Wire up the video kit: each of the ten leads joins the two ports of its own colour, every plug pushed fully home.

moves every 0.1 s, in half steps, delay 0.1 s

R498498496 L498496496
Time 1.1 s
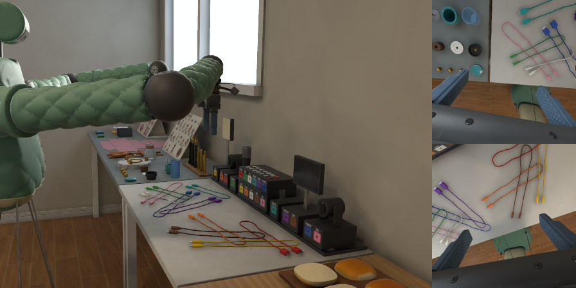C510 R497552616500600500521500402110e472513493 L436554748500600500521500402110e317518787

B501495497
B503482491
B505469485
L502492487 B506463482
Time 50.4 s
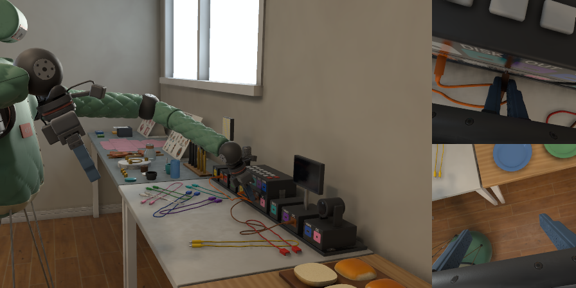C510 R439551462539591515536500407110e318539386 L540625661542589516536500407011e425540731

L513500507
L517500507
L517498507
hold
hold
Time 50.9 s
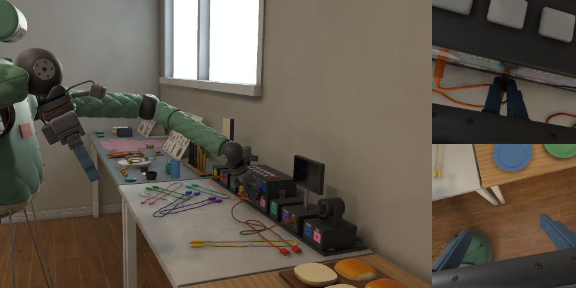C510 R439551462539591515536500407110e318539386 L541625662542589516536500407011e425540730

hold
L511498505
L514498508
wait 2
L509500504
L502500501
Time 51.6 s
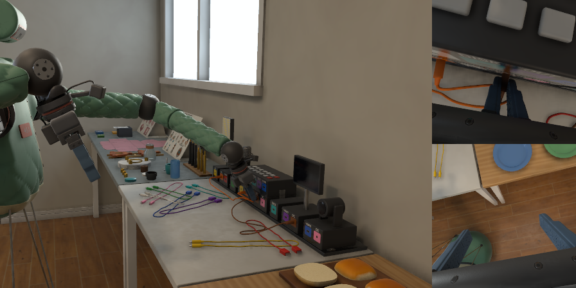C510 R439551462539591515536500407110e319539386 L541625662542589516536500407011e425540730

L499500502
L497498500
L496498499
hold
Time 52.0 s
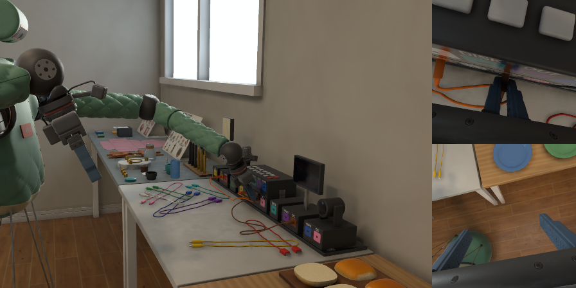C510 R439551462539591515536500407110e318539386 L541625662543589516536500407011e425540731

hold
L496498499499500502515
hold
L496498499497498500500
hold
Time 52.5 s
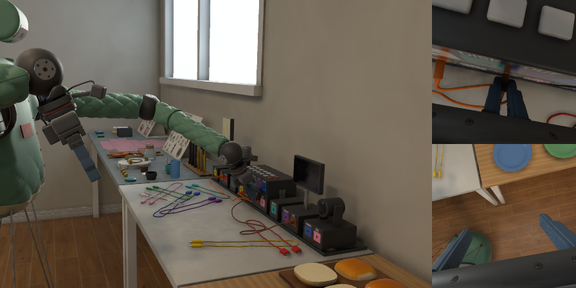C510 R439551462539591515536500407110e318539386 L541625662543589516535500406011e425540731

L499494494
L493484493
L483468490498500499500
L461450489498508499500e484474518
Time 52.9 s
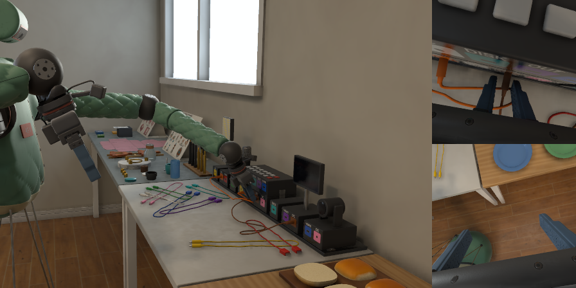C510 R439551462539591515536500407110e318539386 L540624662543589517536500407024e424540732

L436446496498520499500e462472539
L411460507499540502500e433480562
Re512494497 L395484515499560502500e414488571
L387498520499572502500e404488574
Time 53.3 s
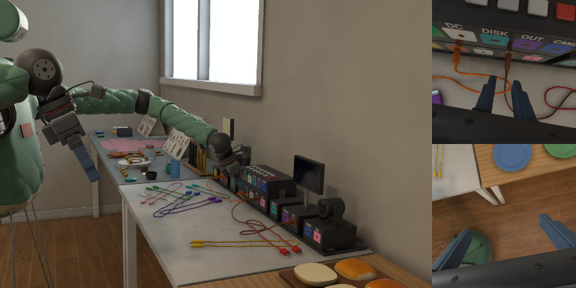C510 R439551462539591515536500407110e317539386 L528615660545589509521500402026e415534740

L386504518499574502500
L384500517500576503500
L386502518500574503500
L386502518499574502500e410492546
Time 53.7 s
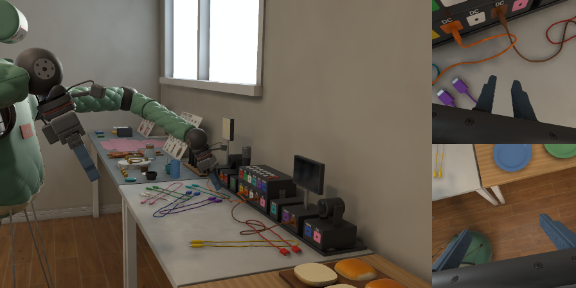C510 R439551462539591515536500407110e318540386 L505615664543589486468500405026e393532756

L386502518499574502500
L384500520502576501500
L382502520502576501500
L382502520500576503500e429502523
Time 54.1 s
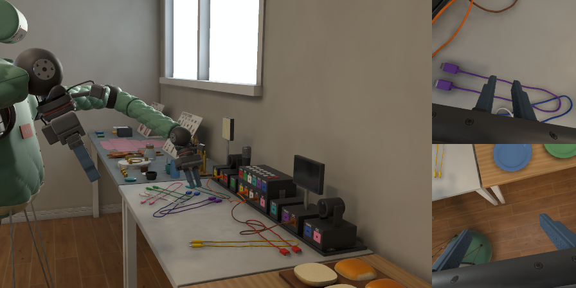C510 R439551462539591515536500407110e318540386 L481615667530589466424501435026e373531765

L384502520500574503500e437498519
L387500520502574501500
L384504520502576501500
L393512519502570501500
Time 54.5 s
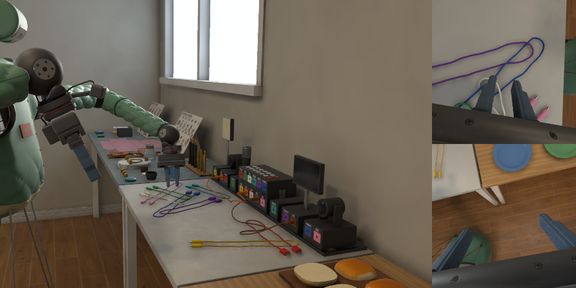C510 R439551462539591515536500407110e318539386 L457616671508590457401502484026e357531770

L409524516500558503500
L444534509500536503500
L478536504
L496522502e514498498
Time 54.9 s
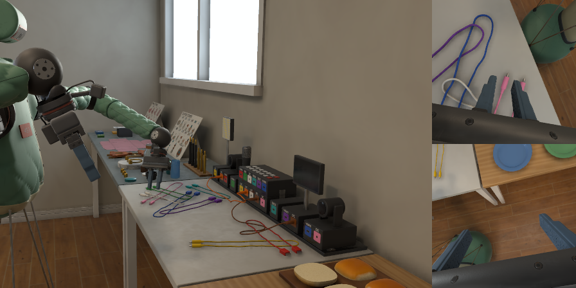C510 R439551462540591515536500407110e318539386 L439620674490590458403501525026e350534771

L499508502e511494498
Le510500497
hold
hold
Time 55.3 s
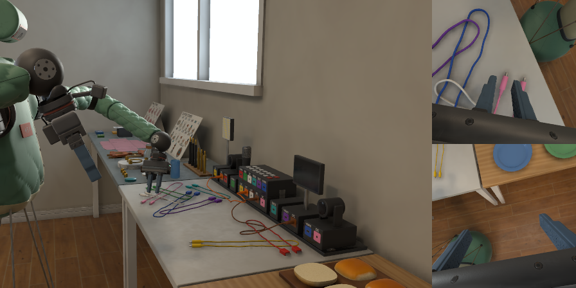C510 R439551462539591515536500407110e318539386 L439624674489590458403500526026e351534771

L496510502500506500500
L495526504501512498500
L496538505501512498500
L496540505500510500500
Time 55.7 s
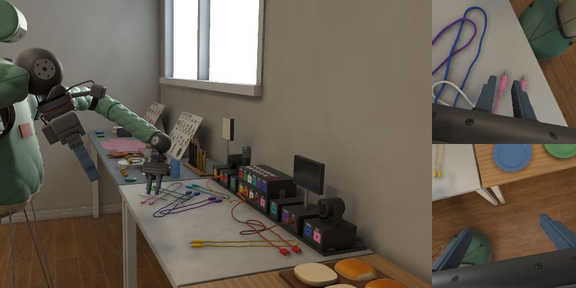C510 R439551462539591515536500407110e318539386 L438626675488590459404501530026e352535771

L496534505500506500500
L496526502
L497514500
hold
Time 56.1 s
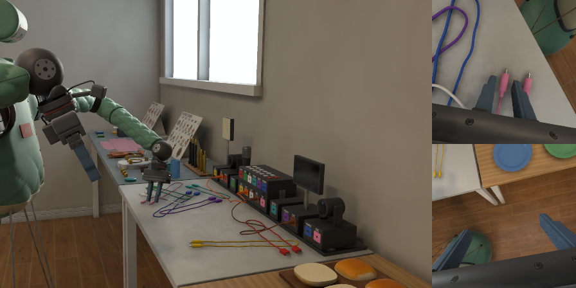C510 R439551462539591515536500407110e318539386 L438634675486591460406501534026e354537770

hold
L498496499500500500474
hold
L499498502
hold
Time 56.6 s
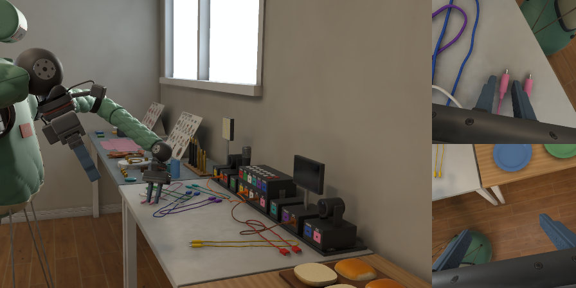C510 R439551462539591515536500407110e318539386 L438635675486591460406501534025e355537770

hold
hold
hold
hold
L497480500
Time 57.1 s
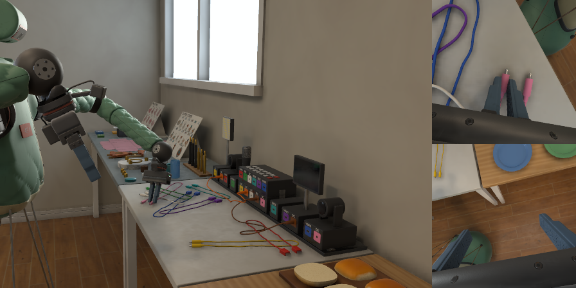C510 R439551462539591515536500407110e318539386 L438635675486590460406501534011e355537770

L501460498e503484500
L512440487500492500500
L528434471500484500500
L553448447500472500500
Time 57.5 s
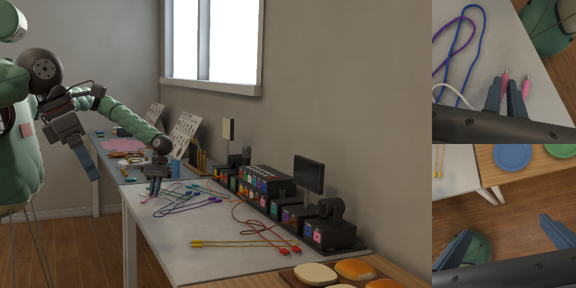C510 R439551462539591515536500407110e318539386 L440626674488591459405501530011e354535770

L574472428500462500500
L582488421499456502500e592496475
L583490419498456499500e593494471
L583488419498456499500e593496466
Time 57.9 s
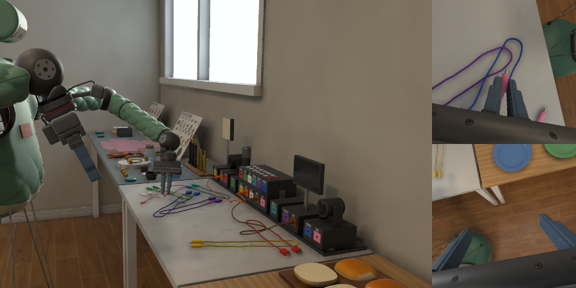C510 R439551462539591515536500407110e318539386 L456621659498590457400499503011e368533767

L582488421498454499500e595498460
L581488423498456499500e597496454
L583488419500456497500e598496450
L583490422500454497500e597498444
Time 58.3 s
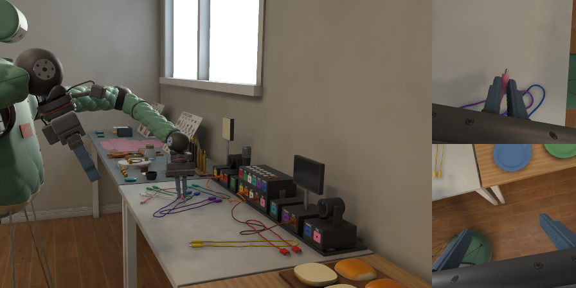C510 R439551462539591515536500407110e318539386 L474619641512590459404500471011e388532759

L583490422498454499500e595502440
L582492424498456499500e595504433
L585490421498454499500e599502424
Re511498498 L583494422500454497500
